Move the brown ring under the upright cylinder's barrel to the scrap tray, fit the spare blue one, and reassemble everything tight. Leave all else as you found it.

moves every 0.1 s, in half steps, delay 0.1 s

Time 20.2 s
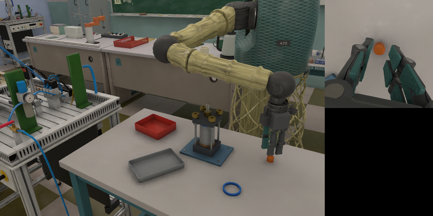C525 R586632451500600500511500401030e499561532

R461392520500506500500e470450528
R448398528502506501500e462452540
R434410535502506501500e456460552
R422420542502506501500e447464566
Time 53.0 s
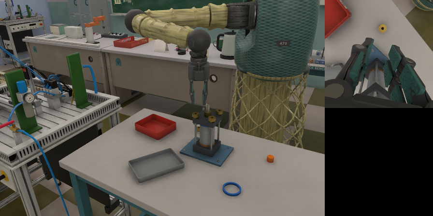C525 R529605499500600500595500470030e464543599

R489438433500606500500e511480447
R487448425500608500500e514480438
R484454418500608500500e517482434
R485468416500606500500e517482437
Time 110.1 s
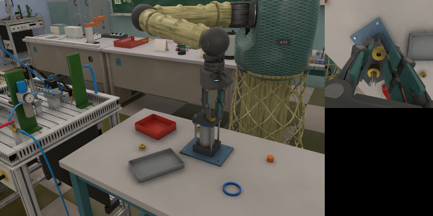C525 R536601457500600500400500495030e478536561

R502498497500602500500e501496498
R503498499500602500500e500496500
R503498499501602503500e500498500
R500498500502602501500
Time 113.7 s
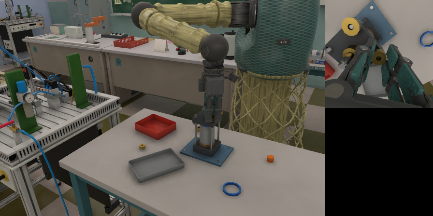C525 R535607458500600501504501400022e478534561

R501496498498406499500e499504502
R501496498498400499500
R501496498498398499500e499502502
R501496498498398499500e498504503
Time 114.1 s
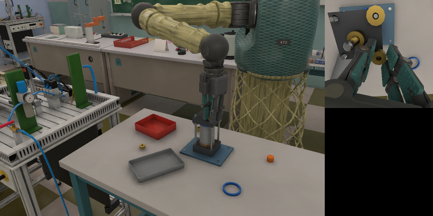C525 R535606458500600501572501430022e478534561

R502496497498398499500e498504503
R502496497499388497500e498504503
R502496497501390498500
R502496497501396498500e499502502
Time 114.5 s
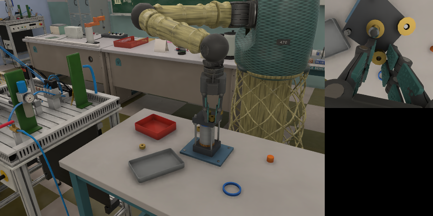C525 R535606458499600500600501499022e478535561

R502496497499398497500
R504496498499398497500e498506503
R504498498501398498500
R504500498500398500500e499504502
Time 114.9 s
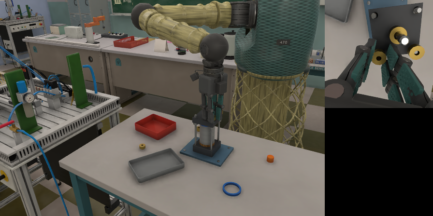C525 R535606458500600500579500562022e477536561

R503498499498396499500
R503498499498390496500e496508507
R503498499499396497500
R503500499500398500500e498504503
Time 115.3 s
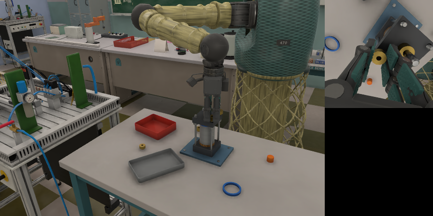C525 R535606458500600500515500599022e477536561

R503498499498398499500
R503498499498398499500e498504503
R503498499500400500500
R503500499500398500500e499504502
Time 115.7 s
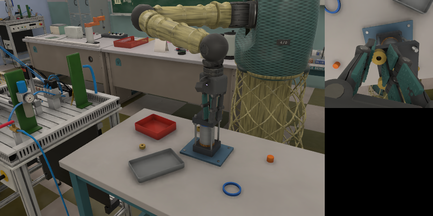C525 R535606458500600500434500576022e477536561

R503498499500400500500
R502498501500400500500e498506503
R502498501500400500500
R502498501501414498500e498504503
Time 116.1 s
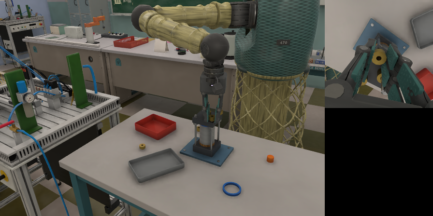C525 R535606458499600500402499519022e477537561

R503494499501436498500
R502494501500460500500
R502492501500476500500
R502496501500488500500
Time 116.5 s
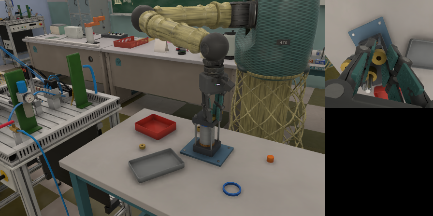C525 R535605458500600500405500470022e477537561

hold
hold
hold
R503480499500502500500
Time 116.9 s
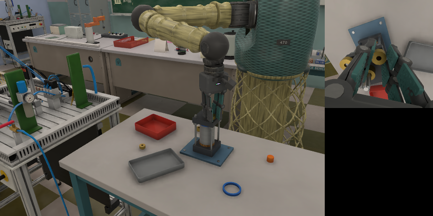C525 R535605458500600500406500465022e477537561

R507466497500506500500e501494498
R522470493500526500500e507498486
R537488488500550500500
R549512484500572500500
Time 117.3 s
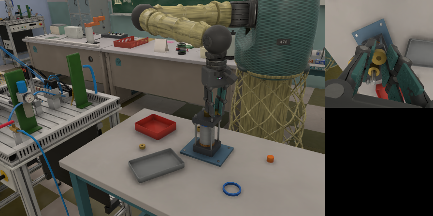C525 R539600457500600500401500484022e479535559

R553530482499586502500e521508461
R551542484499592502500e522514462
R549546484500596500500e522514462
R546546485500596500500e519518467
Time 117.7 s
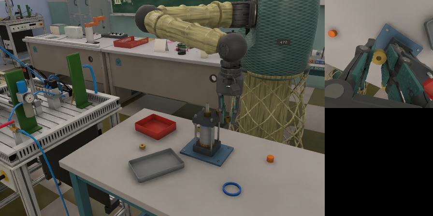C525 R550609453500600500413500549022e483538550

R543548485500596500500e520518465
R542556487500594500500e522520467
R535556487500594500500e519520472
R530560491499596502500e518528476
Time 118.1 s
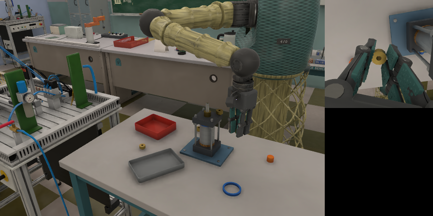C525 R558619450500600501458499591022e487540545

R524558492497596501500e513526480
R524566496500598500500e516534479
R516562494500590500500e513530484
R512572496500580500500e510532488
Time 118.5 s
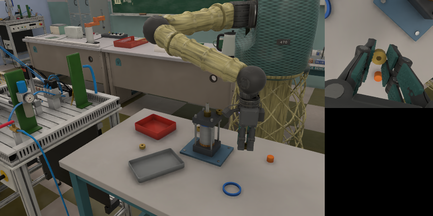C525 R564634448500600501536499593022e492548539

R508562498500554500500e507528493
R503542499499524502500e506522494
R500526500
R502514501498500499511
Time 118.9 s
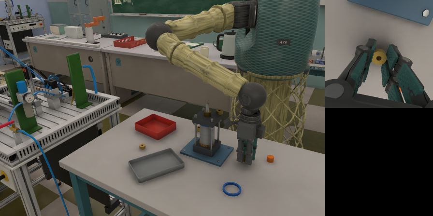C525 R564644448500600501559500581022e493553537

R502508501
R499504502500500500500
hold
hold
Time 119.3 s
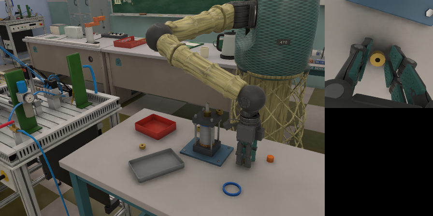C525 R564646448500600500559500581033e493554537

hold
R500482500500500500497
R500464500500502500500
R502444501500516500500e493478507
R501430503500536500500e492476509
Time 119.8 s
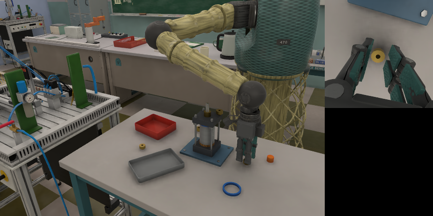C525 R564639448500600500562500578030e492550538

R498426503502566501500e492468509
R496428507502588501500e491470511
R493432510500598500500
R490432512500600500500e487470520
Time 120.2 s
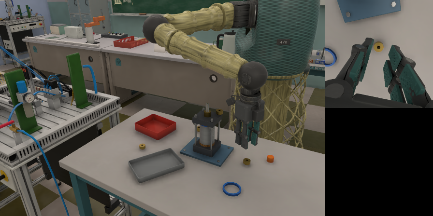C525 R563625449500600500592500538030e491546540

R485432516502600501500e483472522
R483436522502600501500e485472523
R479436525500602500500e479468532
R474444533502606501500e479476536
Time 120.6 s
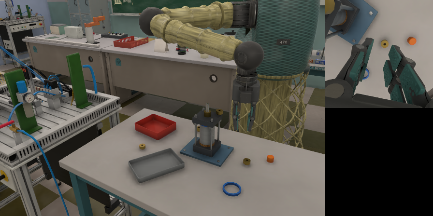C525 R559610454500600500590500456030e486538547

R469444537502606501500e474478543
R466450540500604500500e473478549
R463454542500606500500e469482554
R461464549502606501500e471488555
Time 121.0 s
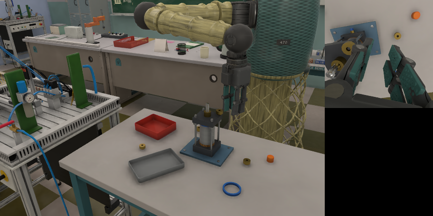C525 R553599461500600499540499408030e481533555

R463482545502592501500e476490551
R468504539500576500500e479500546
R479522525501550498500e486508529
R492538512501522498500e493514510
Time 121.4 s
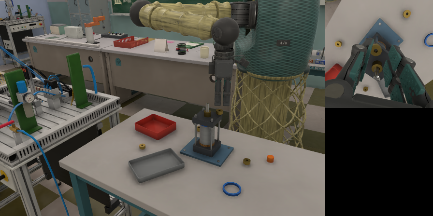C525 R545597470500600499477499403030e476532566

R499540502502506501500e498514499
R501534498e501514496
R503522499
R502516501500500500480
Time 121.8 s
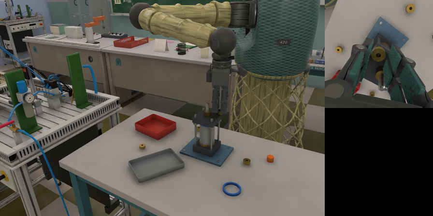C525 R544605471500600500472500404030e475535567

hold
hold
R502502501
hold
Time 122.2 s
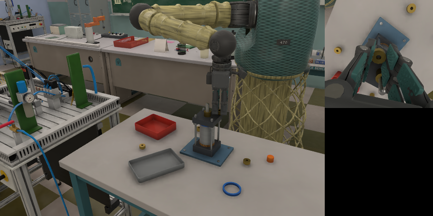C525 R544606471500600500472500404022e475536567

hold
R502502501500472500500
R502502501500442500500e499502502
R502504501500420500500
R502504501500406500500e499504502
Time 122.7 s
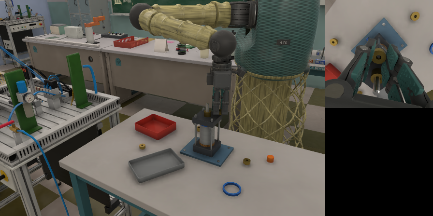C525 R544606471500600500509500400022e475535567

R502504501500400500500
R503504499500398500500e497510501
R503504499501400498500
R503504499501400498500
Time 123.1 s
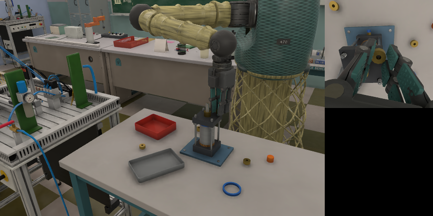C525 R544606471499600500567501426022e475536567

R503504499499398497500e501506503
R503504499501392498500
R503504499501394498500e500506500
R503504499499398497500
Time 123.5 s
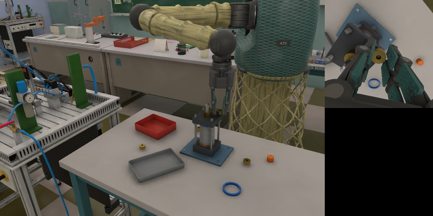C525 R544606471499600500600501502022e475536567

R504504498499400497500e499504502
R504504498501398498500e499512497
R504504498501398498500
R506504499499400497500
